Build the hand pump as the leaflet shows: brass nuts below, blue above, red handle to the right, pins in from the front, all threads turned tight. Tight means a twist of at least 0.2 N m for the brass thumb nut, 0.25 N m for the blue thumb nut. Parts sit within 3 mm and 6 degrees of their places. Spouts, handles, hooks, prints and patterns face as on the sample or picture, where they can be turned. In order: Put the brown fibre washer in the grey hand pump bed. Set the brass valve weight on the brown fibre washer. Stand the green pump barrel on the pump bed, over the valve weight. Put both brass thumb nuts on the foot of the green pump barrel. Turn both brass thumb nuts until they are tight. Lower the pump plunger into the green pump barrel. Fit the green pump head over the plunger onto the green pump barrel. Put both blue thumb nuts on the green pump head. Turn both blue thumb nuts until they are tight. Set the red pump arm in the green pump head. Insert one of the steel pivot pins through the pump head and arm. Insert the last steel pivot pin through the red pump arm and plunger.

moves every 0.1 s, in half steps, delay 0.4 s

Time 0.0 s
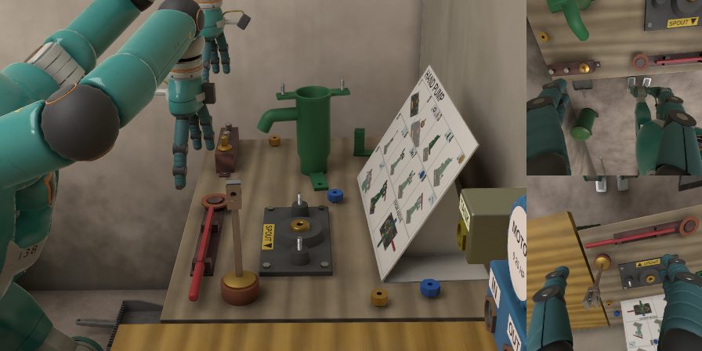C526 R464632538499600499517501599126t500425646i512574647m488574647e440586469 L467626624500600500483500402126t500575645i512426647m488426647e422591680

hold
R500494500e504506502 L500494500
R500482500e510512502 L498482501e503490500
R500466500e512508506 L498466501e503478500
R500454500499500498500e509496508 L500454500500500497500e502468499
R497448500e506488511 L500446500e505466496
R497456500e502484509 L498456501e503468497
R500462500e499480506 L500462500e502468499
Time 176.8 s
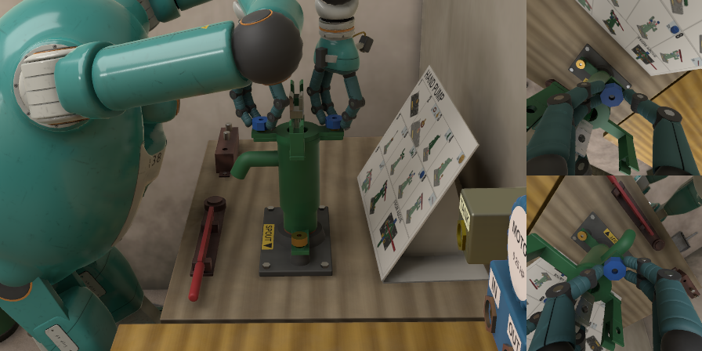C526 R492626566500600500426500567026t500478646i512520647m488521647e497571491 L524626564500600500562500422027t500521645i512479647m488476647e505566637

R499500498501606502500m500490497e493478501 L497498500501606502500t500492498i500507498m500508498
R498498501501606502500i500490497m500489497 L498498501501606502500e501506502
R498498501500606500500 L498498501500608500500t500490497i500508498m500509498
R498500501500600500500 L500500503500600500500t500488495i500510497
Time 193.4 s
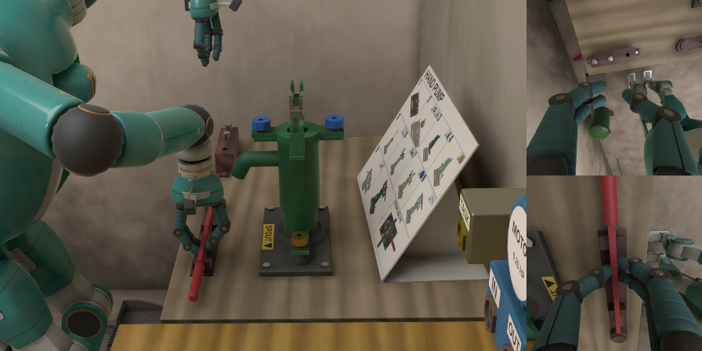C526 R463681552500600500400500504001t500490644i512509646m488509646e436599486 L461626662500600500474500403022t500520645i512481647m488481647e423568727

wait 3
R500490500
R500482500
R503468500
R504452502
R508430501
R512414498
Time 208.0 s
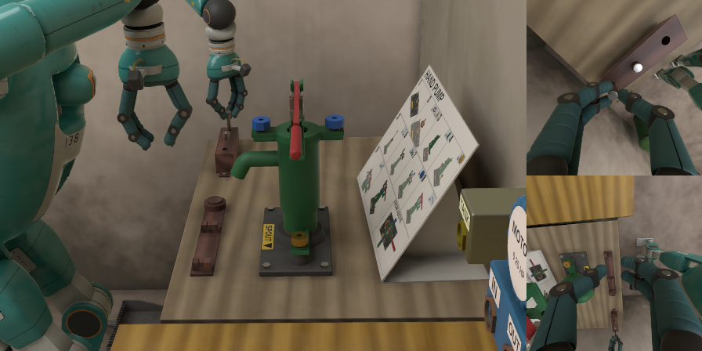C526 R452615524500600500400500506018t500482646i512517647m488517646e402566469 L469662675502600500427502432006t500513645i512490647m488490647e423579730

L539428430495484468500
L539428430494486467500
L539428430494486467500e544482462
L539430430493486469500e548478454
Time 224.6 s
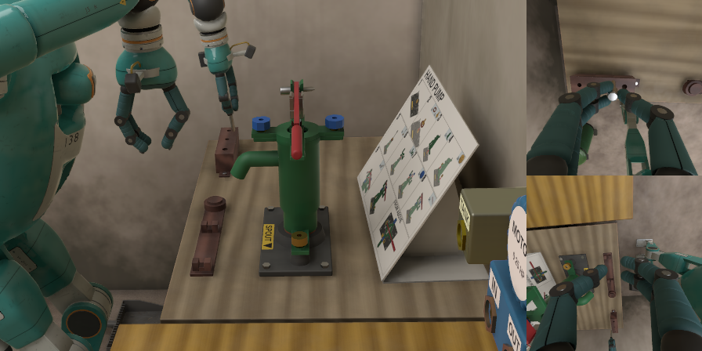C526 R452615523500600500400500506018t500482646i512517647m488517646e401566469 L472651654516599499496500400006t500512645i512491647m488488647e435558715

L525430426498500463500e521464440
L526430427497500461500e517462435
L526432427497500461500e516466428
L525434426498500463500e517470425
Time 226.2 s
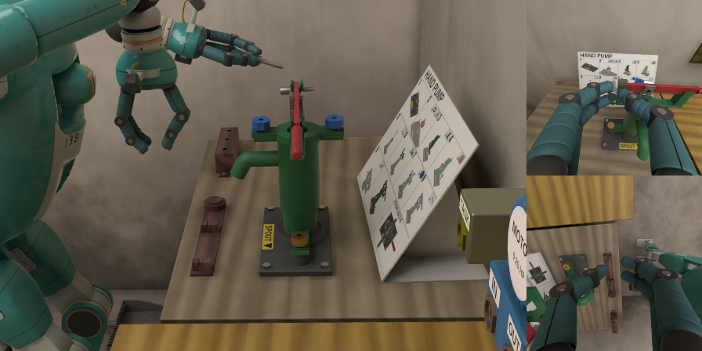C526 R452616523500600500400500506018t500482645i512517647m488517646e401566469 L487605585596529496496500400006t500512645i512491647m488489647e447541642

L497528497500500490500e485522463
L501514502e492508483
Le497500497
hold
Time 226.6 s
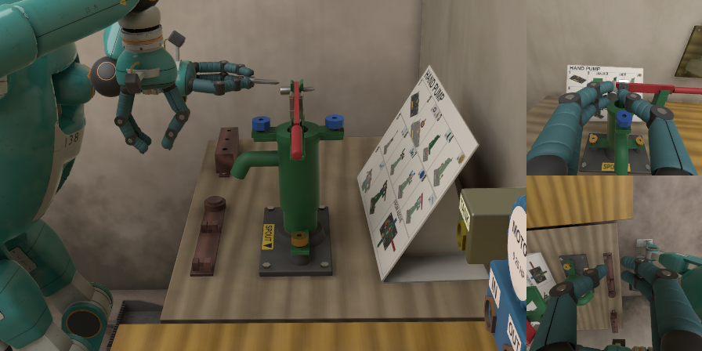C526 R452615523500600500400500506018t500482646i512517647m488517646e401566469 L484612572600505496496500400006t500512645i512491647m488489647e443550618

hold
L501502494
L502506490
L505510483500498500500
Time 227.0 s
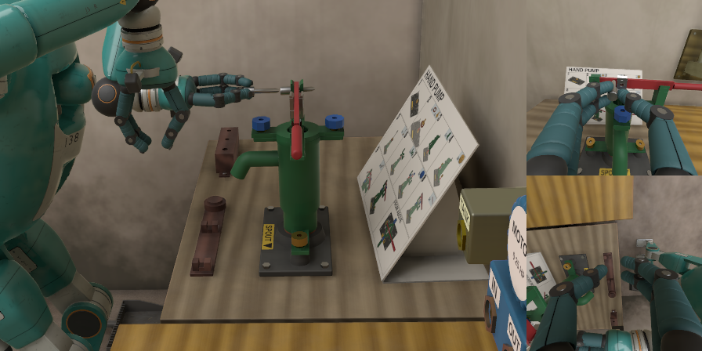C526 R452615523500600500400500506018t500482646i512517647m488517646e401566469 L484615571600500496496500400006t500512645i512491647m488489647e440553613

L506512479
L508512481500498500500
L510510487500498500500
L512506493
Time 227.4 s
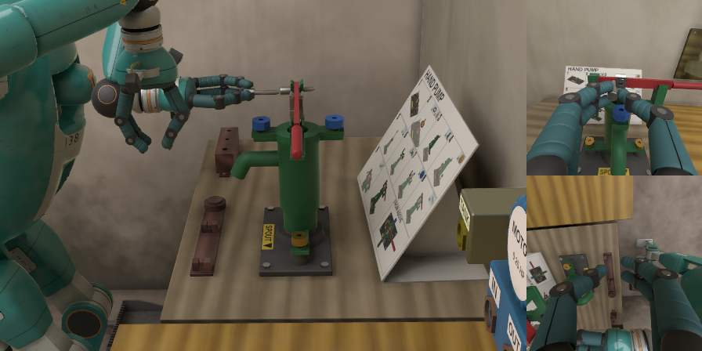C526 R452615523500600500400500506018t500482646i512517647m488517646e401566469 L484616570600500496496500400006t500512645i512491647m488489647e440554613

L513502497
L513500500
L513500500
L510500500
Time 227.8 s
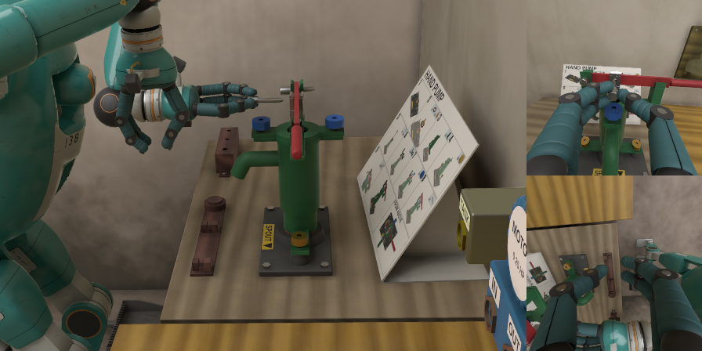C526 R452615523500600500400500506018t500482646i512517647m488517646e401566469 L486618566600500498498500400006t500512645i512491647m488489647e440557610

Li500504499m500505498
L503500500
hold
hold
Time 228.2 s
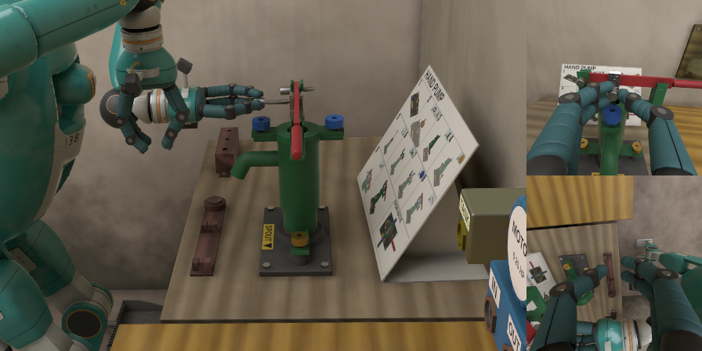C526 R452615523500600500400500506018t500482646i512517647m488517646e401566469 L489619566600500498498500400006t500512645i512491647m488489647e441558611

hold
hold
L503498500
L507498499
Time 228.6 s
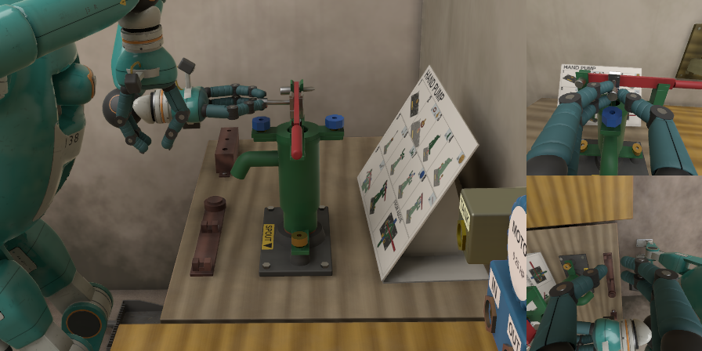C526 R452615523500600500400500506018t500482646i512517647m488517646e401566469 L490619566600500498498500400006t500512645i512491647m488489647e441558611

L507500499
L506500501
L504500499
hold
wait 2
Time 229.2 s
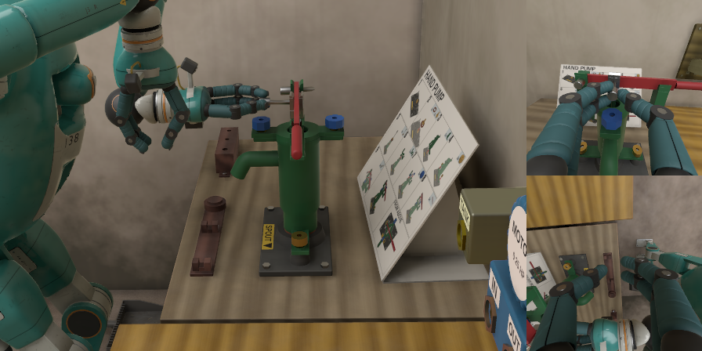C526 R452615523500600500400500506018t500482646i512517647m488517646e401566469 L491619566600500498498500400006t500512645i512491647m488489647e441558611

L503500500
L508500501
L516500500
L520500499
L524500498
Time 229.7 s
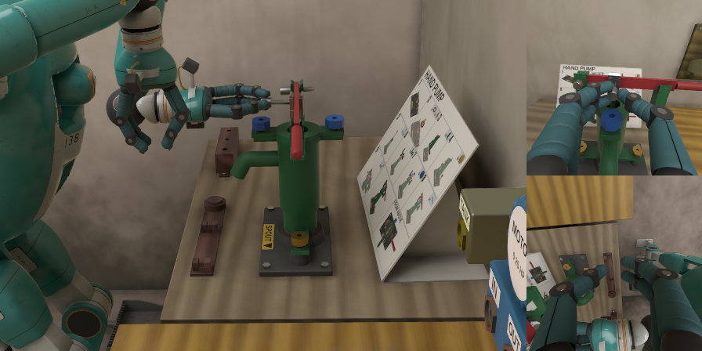C526 R452615523500600500400500506018t500482646i512517647m488517646e401566469 L491619566600500498498500400006t500512645i512491647m488489647e442558611

L526500500
L523500500
L518500501
L513500500
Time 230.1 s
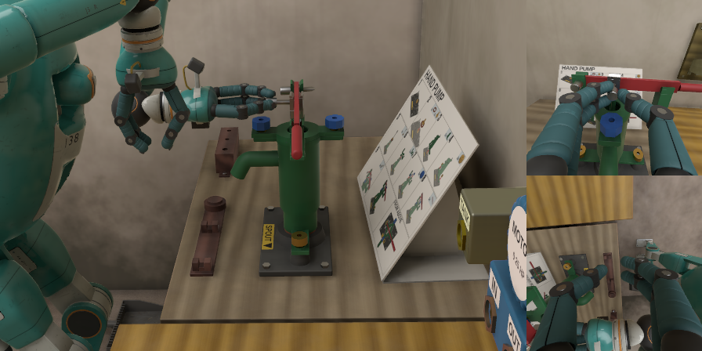C526 R452615523500600500400500506018t500482645i512517647m488517646e401566469 L494619566600500498498500400006t500512645i512491647m488489647e442559612

L507500499
hold
hold
Lt500497499i500502499m500503499
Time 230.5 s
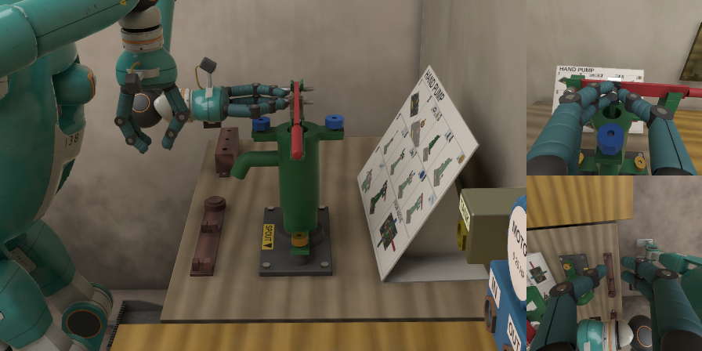C526 R452615523500600500400500506018t500482645i512517647m488517646e401566469 L499619565600500498498500400006t500512645i512491647m488489647e444559613

Lt500501500i500501500m500501500
Lt500502500i500498500m500498500
Lt500503500i500497500m500497500
Lt500504500i500496500m500496500
Lt500506500i500490500m500493500
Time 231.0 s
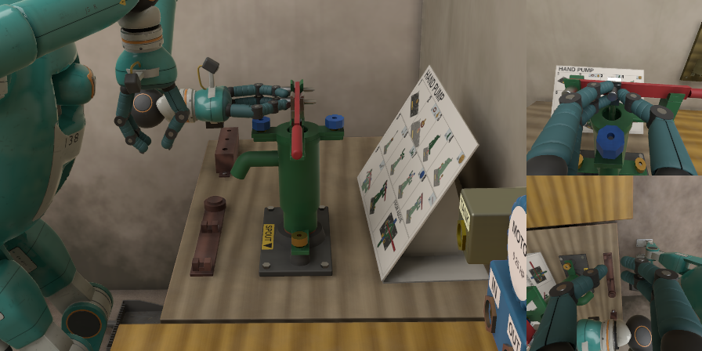C526 R452615523500600500400500506018t500482646i512517647m488517646e401566469 L500619565600500498498500400006t500512645i512491647m488488647e444560613

Lt500504500i500493500m500495500
L500500500i500495499m500497499
hold
hold
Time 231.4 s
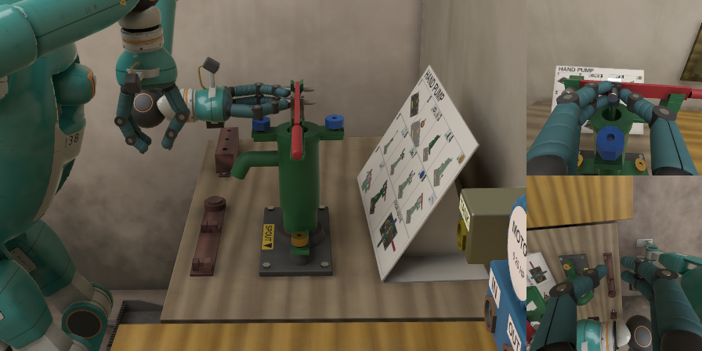C526 R452615523500600500400500506018t500482646i512517647m488517646e401566469 L500619565600500498498500400013t500516646i512488647m488485647e444560613

hold
hold
L494500499
L486500501m500501500
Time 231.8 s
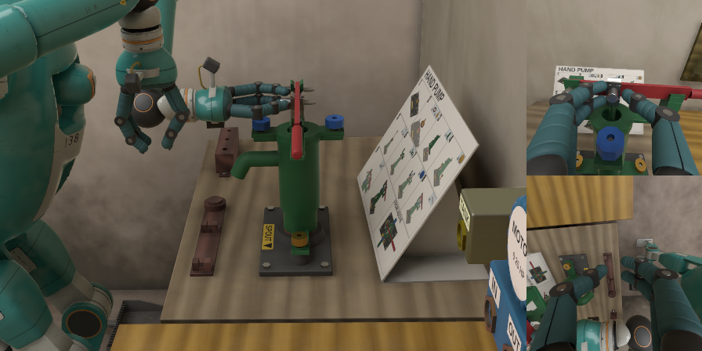C526 R452615523500600500400500506018t500482646i512517647m488517646e401566469 L500619565600500498498500400021t500519646i512482647m488482646e444560613

L474500500
L463498499t500505500i500496500m500496500
L453492499t500507500i500493500m500493500
L447488501t500507500
L447482501
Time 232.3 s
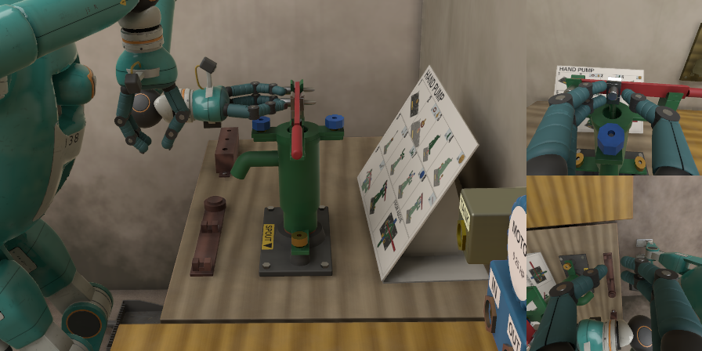C526 R452615523500600500400500506018t500482646i512517647m488517646e401566469 L498619566600500498498500400021t500519646i512481646m488482646e444559613

L452480501
L464484500
L479490499
L490498500
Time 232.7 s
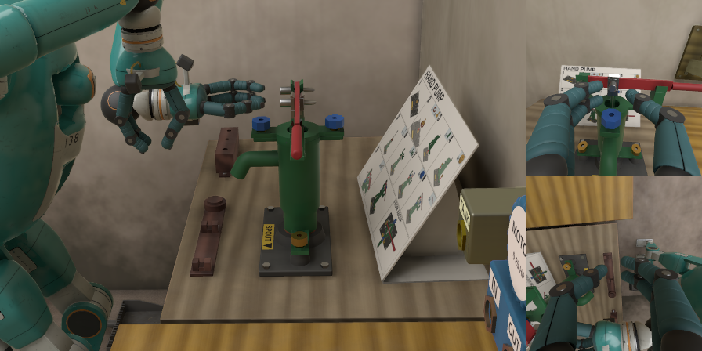C526 R452615523500600500400500506018t500482646i512517647m488517646e401566469 L488617566600500498498500400033t500526646i512476647m488476646e441557611

L497500500
hold
hold
hold
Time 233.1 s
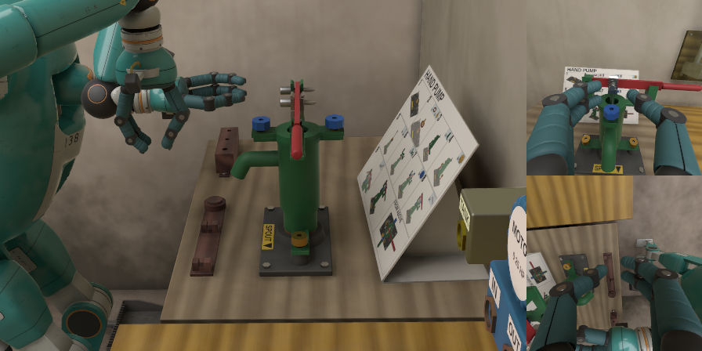C526 R452615523500600500400500506018t500482645i512517647m488517646e401566469 L481614566600500498498500400035t500527646i512475647m488475646e439554610

hold
hold
hold
hold
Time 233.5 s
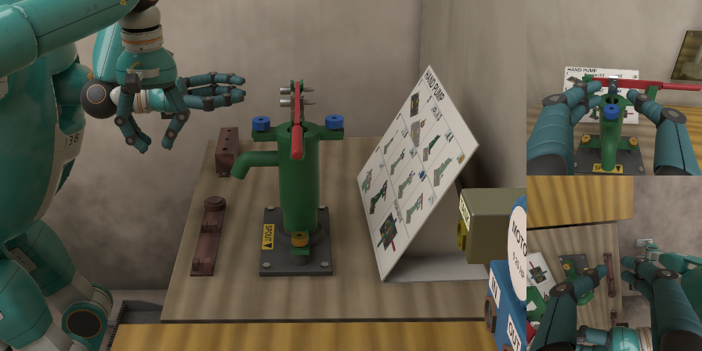C526 R452615523500600500400500506018t500482646i512517647m488517646e401566469 L481614566600500498498500400035t500527646i512475647m488475646e439554610

hold
hold
hold
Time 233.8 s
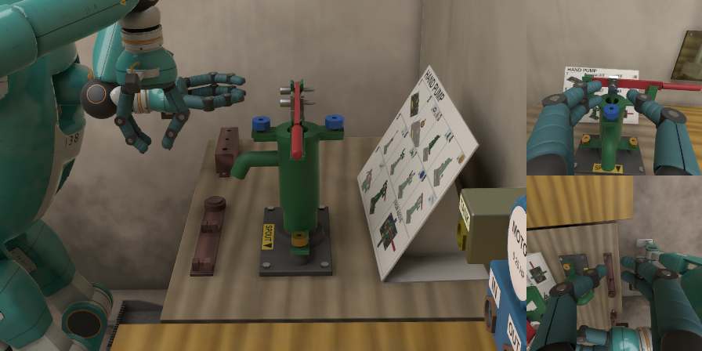C526 R452615523500600500400500506018t500482646i512517647m488517646e401566469 L481614566600500498498500400035t500527646i512475647m488475646e439554610

hold
hold
hold
hold
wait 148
done
